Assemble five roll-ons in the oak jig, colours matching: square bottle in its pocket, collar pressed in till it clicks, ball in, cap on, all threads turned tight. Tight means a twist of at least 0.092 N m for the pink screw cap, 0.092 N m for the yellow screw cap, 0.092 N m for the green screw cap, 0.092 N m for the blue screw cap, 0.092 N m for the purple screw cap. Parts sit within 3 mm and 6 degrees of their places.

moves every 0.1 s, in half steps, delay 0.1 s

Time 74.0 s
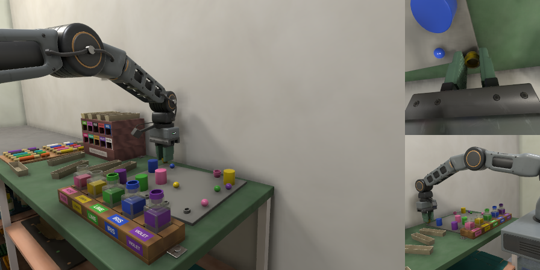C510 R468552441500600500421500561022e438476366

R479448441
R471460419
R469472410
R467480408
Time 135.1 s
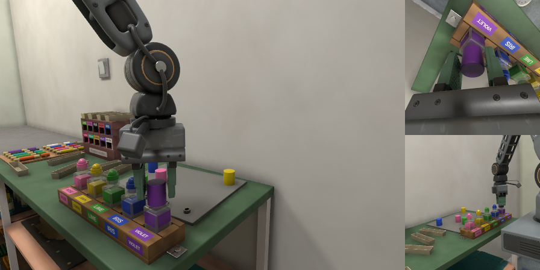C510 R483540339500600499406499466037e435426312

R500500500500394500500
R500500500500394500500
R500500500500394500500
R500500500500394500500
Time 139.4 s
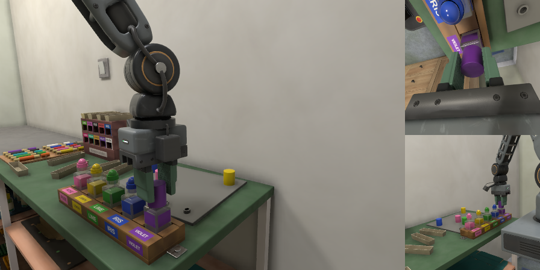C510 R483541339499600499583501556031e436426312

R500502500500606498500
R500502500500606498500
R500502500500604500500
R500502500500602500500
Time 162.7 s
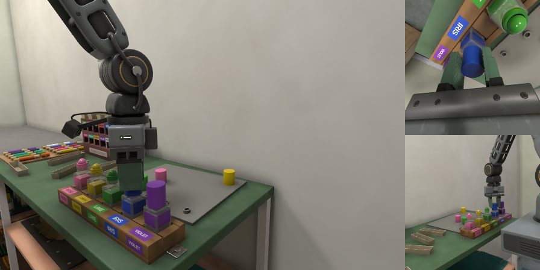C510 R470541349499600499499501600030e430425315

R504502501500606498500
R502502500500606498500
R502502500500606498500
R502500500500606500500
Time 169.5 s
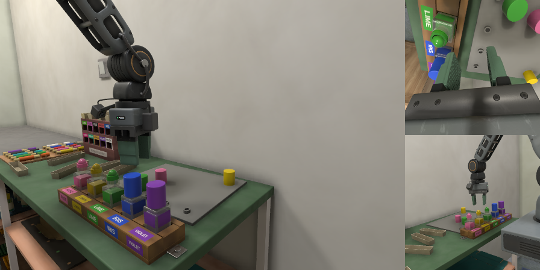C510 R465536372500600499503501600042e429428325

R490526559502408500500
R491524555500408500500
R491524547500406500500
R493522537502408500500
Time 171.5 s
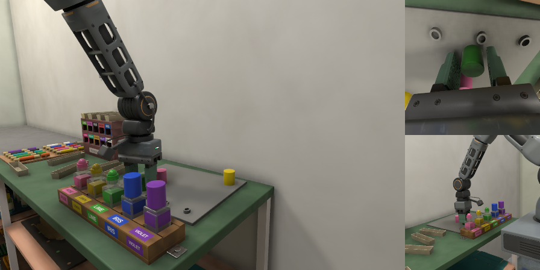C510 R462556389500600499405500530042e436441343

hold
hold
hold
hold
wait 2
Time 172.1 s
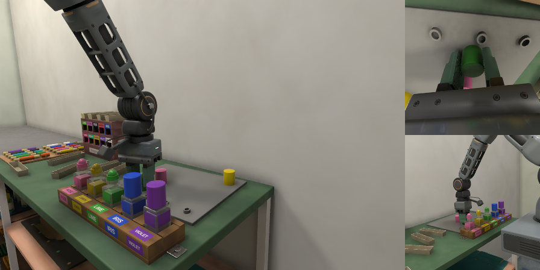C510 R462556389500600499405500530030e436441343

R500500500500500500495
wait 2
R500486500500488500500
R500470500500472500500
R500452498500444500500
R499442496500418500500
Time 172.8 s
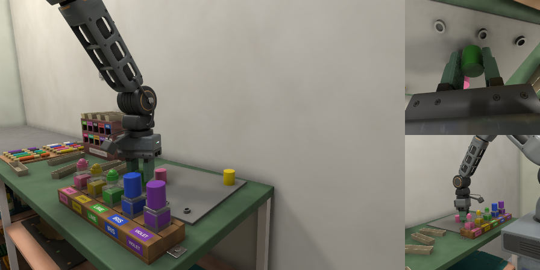C510 R462550389500600499400500507030e434438340

R496440481500408500500
R494446466500406500500
R491456453500406500500
R490464447500406500500
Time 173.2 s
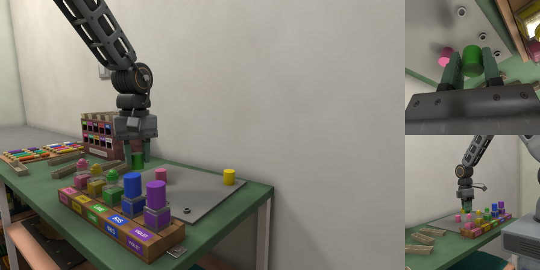C510 R461538383500600500419500441030e429430330

R489470443500404500500
R489476441500406500500
R487478440500406500500
R487480440498404500500
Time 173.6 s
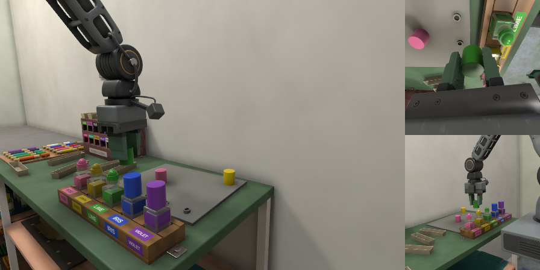C510 R458532370500600500479500402030e424424319

R490486447498404500500
R492492458500406500500
R495500473500418500500
R497508485500434500500
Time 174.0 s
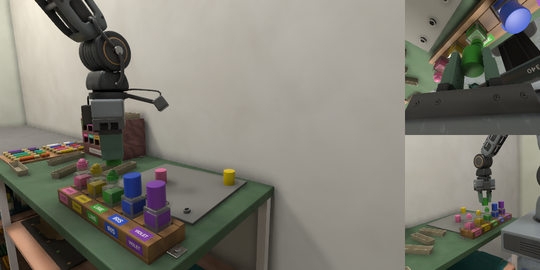C510 R457531360500600500545500411030e420422312

R499506494500462500500
hold
R500500500500498500500
hold
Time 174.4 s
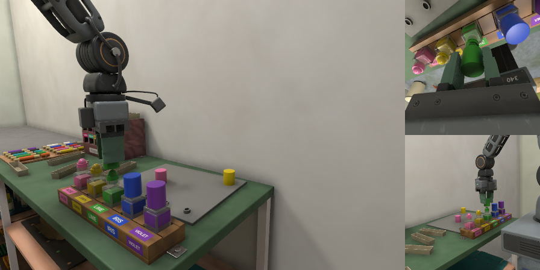C510 R456531359500600500560500420030e420422312

hold
hold
R500504500498500502500
R500510500
R500512500498500502500
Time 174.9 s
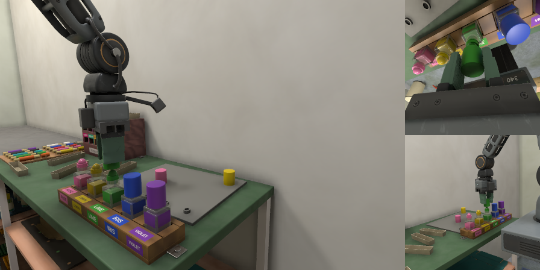C510 R456532360499600499560500420030e421422313

R500512500497500504500
R500510500497500504500
R502510500497500504500
R502510500497500506500
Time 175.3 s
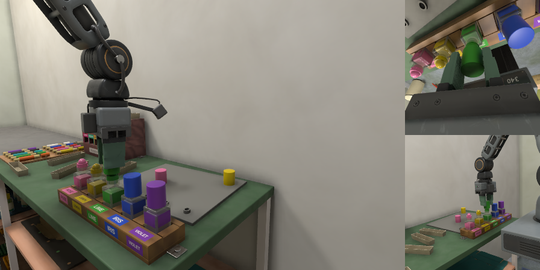C510 R456535360497600497560499420030e423423315

R502510502495500507500
R502508502491500513500
R504506503489500516500
R504506503491500513500
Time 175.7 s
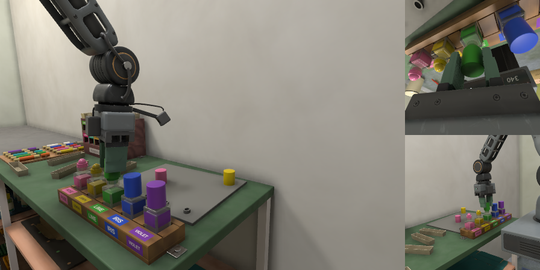C510 R457537360488599490560500420030e427425320

R500506500495500505500
R496506497503500496500
R496506497511500488500
R496504497514500480500
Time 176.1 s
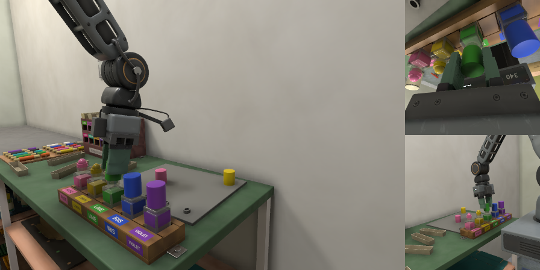C510 R457538360488599491560500420030e427425320

R496504497514500478500
R498506500511500486500
R500508500
R502506500
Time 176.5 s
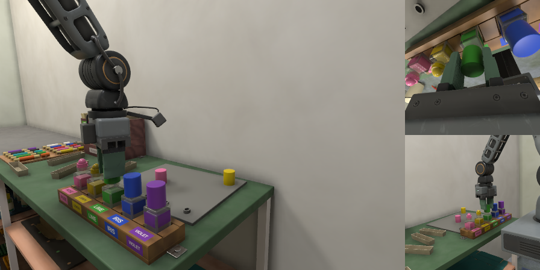C510 R456540359500600500560500420031e424424317

R500500500
R500500500
hold
hold
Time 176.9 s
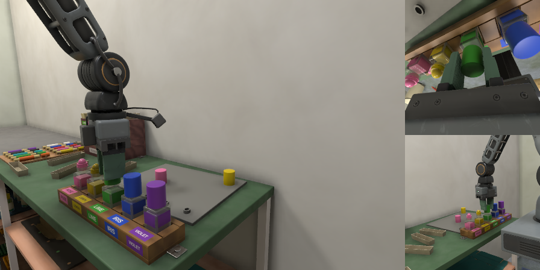C510 R456540359500600499560500420030e424424317

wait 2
R500500500500508500500
R500500500500544500500
R500500500500582500500
R500500500500600500500
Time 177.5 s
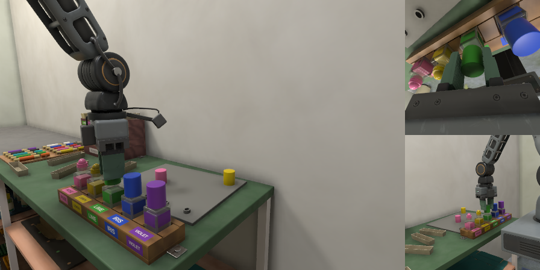C510 R456540359500600500540500408030e424424317

R500500500500604500500
R500500500500604500500
R500500500500604500500
R500500502500604500500
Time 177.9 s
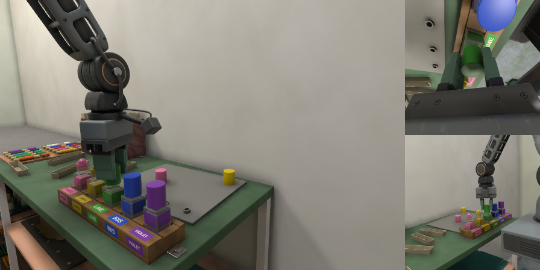C510 R456540359500600499463499407030e424424317

R500500502500604500500
R500500500500604500500
R500500500500604500500
R500500500500606500500
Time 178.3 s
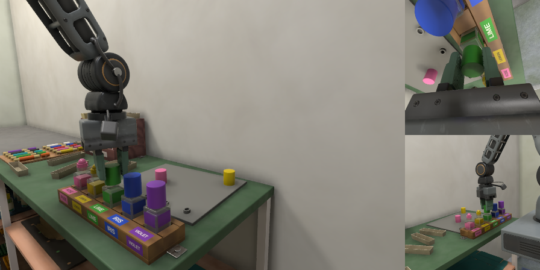C510 R456540359500600499408500460030e424424317

R500500500500604500500
R500500500502604500500
R500500500502604500500
R500500500500604500500
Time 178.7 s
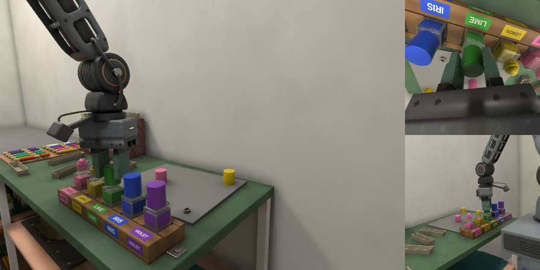C510 R456540359500600500408500538030e424424317

R500500502500604500500
R500500502500604500500
R500500500500604500500
R500500500502604500500
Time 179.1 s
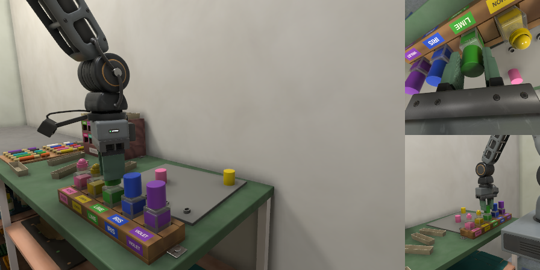C510 R456540360500600499462501592030e424424318

R500500500502604500500
R500500500500604500500
R500500500500604500500
R500500500500606500500
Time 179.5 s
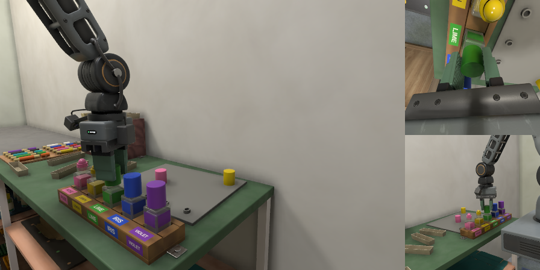C510 R456540359500600499539501592030e424424318

R500500500500606500500
R500500500500604500500
R500500500500604500500
R500500500500604500500
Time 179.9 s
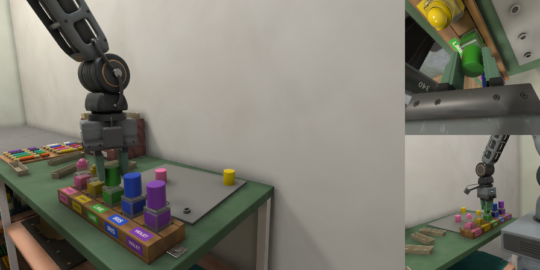C510 R456540359500600499593500536030e424424318

R500500502500602500500
R500500502500590500500
R500500500500572500510
R500500500500542500506
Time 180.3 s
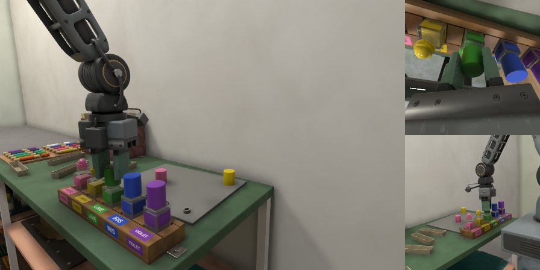C510 R456540360500600499594500467030e424424318

R500500500500514500500
hold
R500500500500492500500
R500500500500456500500
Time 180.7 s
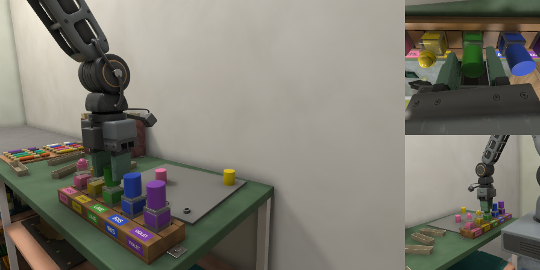C510 R456540360500600499590500456036e424424318

R500500500500416500500
R500500500500398500500
R500500500500396500500
R500500500500396500500
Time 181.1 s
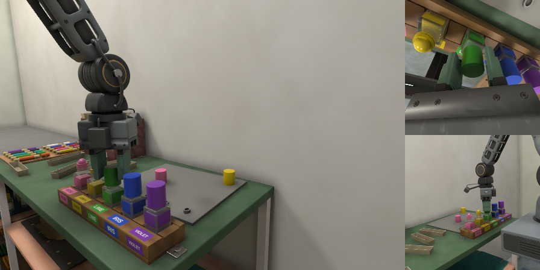C510 R456540360500600499599500516036e424424318

R500500500500394500500
R500500500500396500500
R500500500500394500500
R500500500500396502500
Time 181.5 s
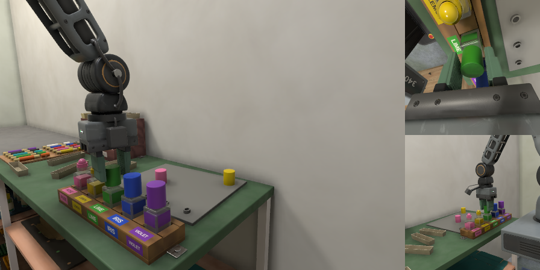C510 R456540360500600499557500582036e424424318

R500500500500396502500
R500500500500394500500
R500500500500396500500
R500500500500396500500
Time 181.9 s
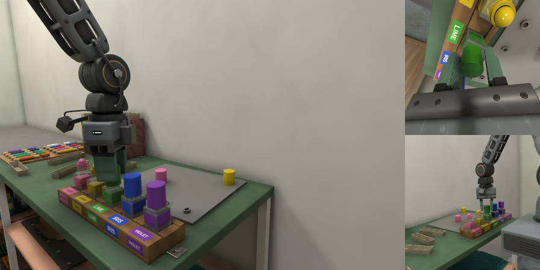C510 R456540360500600499481501598036e424424318

R500500500500396500500
R500500498500394500500
R500500500500394500500
R500500500500396500500
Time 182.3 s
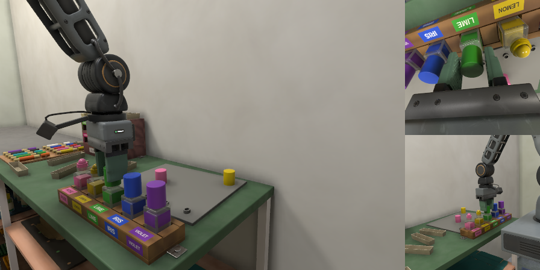C510 R456540359500600499417500556036e424424318

R500500500500396500500
R500500500500396500500
R500500500500396500500
R500500500500394500500
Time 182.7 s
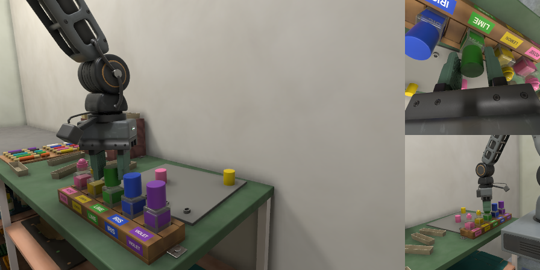C510 R456540360500600499402500480036e424424318

R500498500500396500500
R500498500500396500500
R500500500500394500500
R500500500500394500500
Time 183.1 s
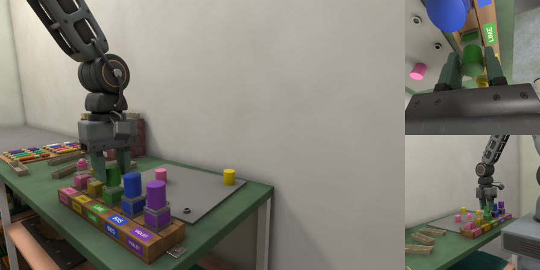C510 R456540360500600499446499416036e424424318

R500500500500398500500
R500500500500410500500
R500500500500428500500
R502500500500460500500
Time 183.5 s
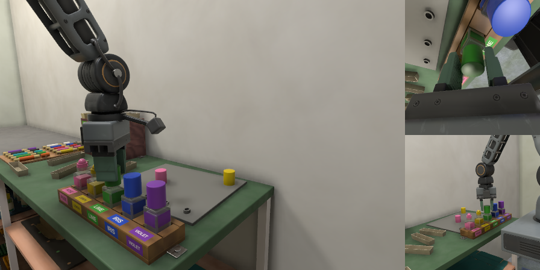C510 R456540360500600499521499402036e424424318

R502500500500486500500
R500500500
R500500500500500500489
hold
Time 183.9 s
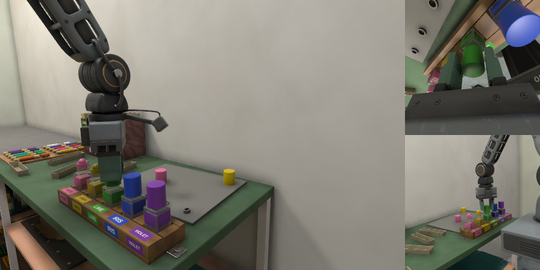C510 R456540360500600499527499404036e424424318

hold
hold
hold
hold
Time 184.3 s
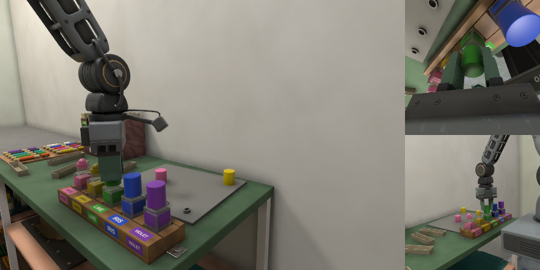C510 R456540360500600499527499404030e424424318

R500500500500546500500
R500500500500590500500
R500500500500602500500
R500500500500604500500
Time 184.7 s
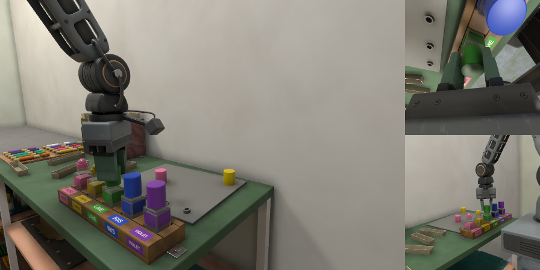C510 R456540360500600499475499403030e424424318

R500500500500606500500
R500500500500604500500
R500500500500604500500
R500500500500606500500
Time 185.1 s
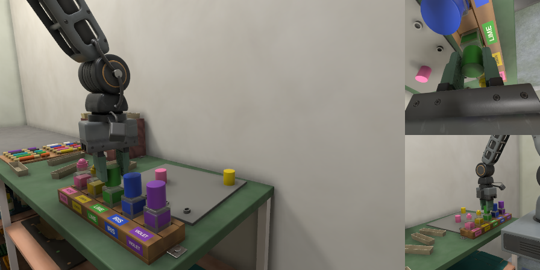C510 R456540360500600499413500451030e424424318

R500500500500606500500
R500500500500604500500
R500500500500604500500
R500500500500604500500
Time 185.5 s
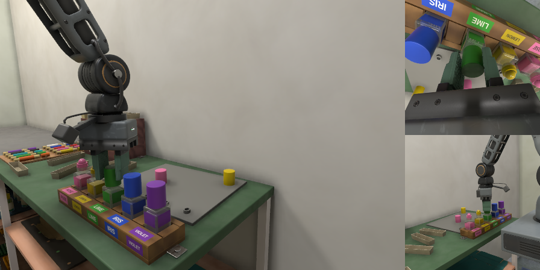C510 R456541359500600499404500528030e424424318

R500500500500604500500
R500500500500604500500
R500500500500606500500
R500500500500606500500
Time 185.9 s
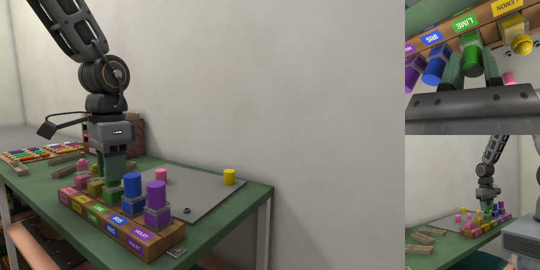C510 R456541359500600499453501588030e424424318

R500500502500604500500
R500500502500604500500
R500500500500604500500
R500500500502606500500
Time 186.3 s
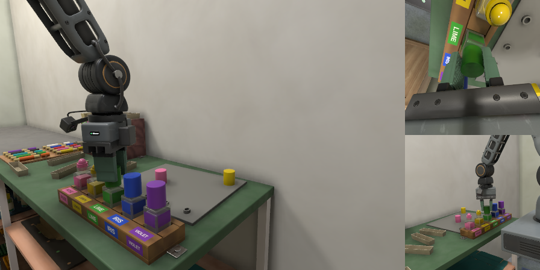C510 R456541360500600499529501596030e425424318

R500500500502606500500
R500500500500604500500
R500500500500606500500
R500500500500606500500
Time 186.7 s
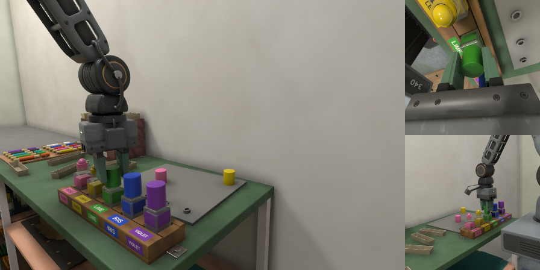C510 R456541359500600499589500545030e425424318

R500500500500604500500
R500500500500602500500
R500500500500590500500
R500500500500572500510
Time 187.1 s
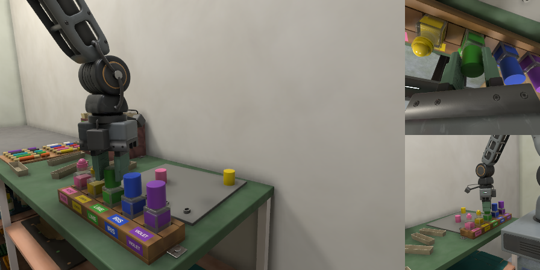C510 R456541359500600499596500473030e425424318

R500500500500542500507
hold
hold
R500500500500494500500
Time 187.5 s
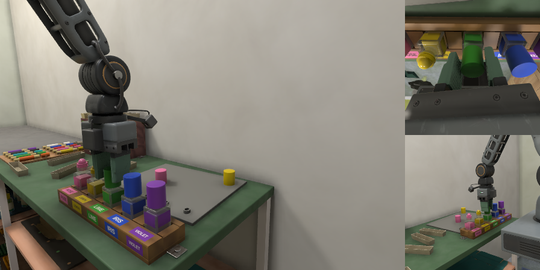C510 R456541359500600499589500455040e425424318

R500500500500462500500
R500500500500430500500
R500500500500416500500
R500500500500412500500
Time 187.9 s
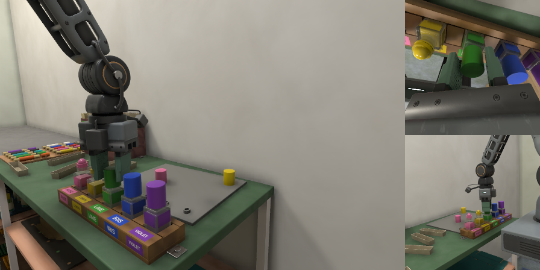C510 R456541359500600499600500498037e425424318

R500500500500412500500
R500500500500414500500
R500500500500424500500
R500500500500440500500
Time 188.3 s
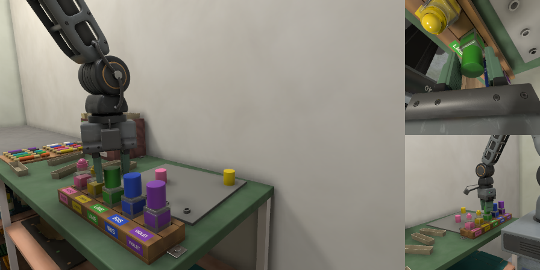C510 R456541360500600499582500557037e425424318

R500500500500466500500
hold
hold
R500500500500500500489
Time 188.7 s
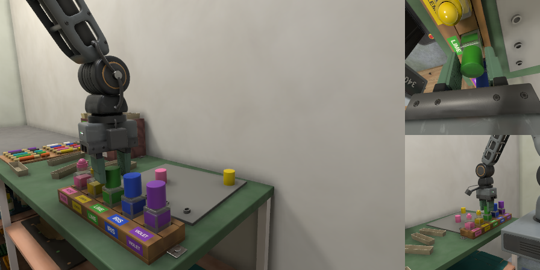C510 R456541360500600499572500569037e425424318

hold
hold
hold
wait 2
R500500500500504500500
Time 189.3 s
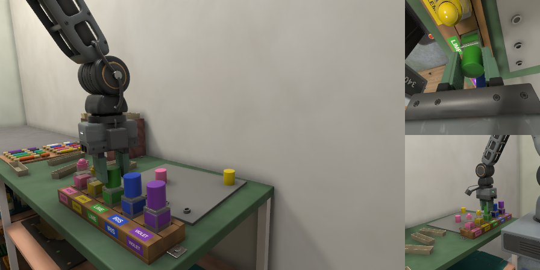C510 R456541360500600499572500569030e425424318

R500500500500516500496
R500500500500530500500
R500500500500542500500
R500500500500546500500
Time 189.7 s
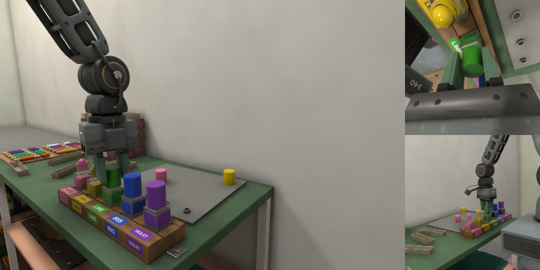C510 R456541360500600499583500556030e425424318

R500500500500546500500
R500500500500542500500
R500500500500536500500
R500500500500530502500
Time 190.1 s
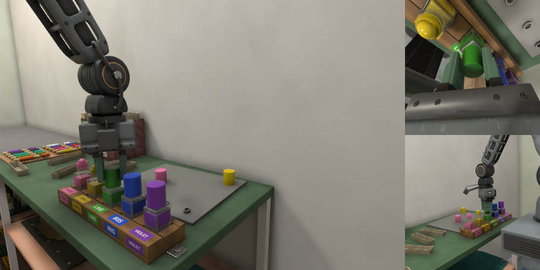C510 R456541360500600499596500526030e425424318

R500500500500522502500
R500500500500514500500
R500500500500510500500
R500500500500500500500
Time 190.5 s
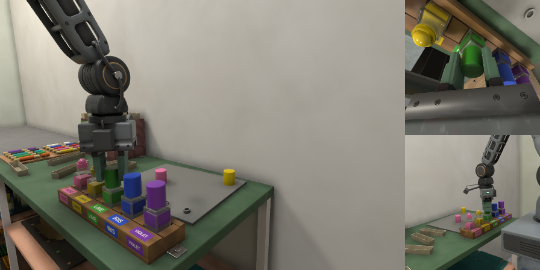C510 R456541360500600499599500513030e425424318

R500500500500496500500
hold
hold
hold
R500500500500500500512
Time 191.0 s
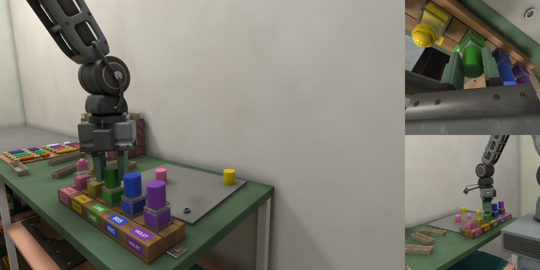C510 R456541360500600499599500513030e425424318

hold
hold
hold
hold
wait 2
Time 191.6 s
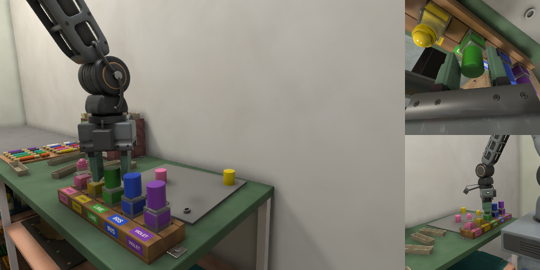C510 R456541360500600499599500514042e425424318

hold
R500472500500492500500
R504444501500480500500
R520434512500458500500
R540444524500436500500
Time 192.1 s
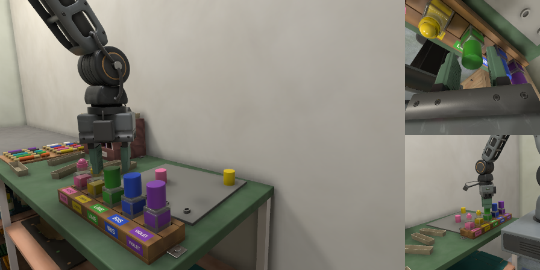C510 R457533360500600499597500525042e421422313

R564472539500422500500
R578500548500416500500
R587516554500410500500
R588522552500408500500
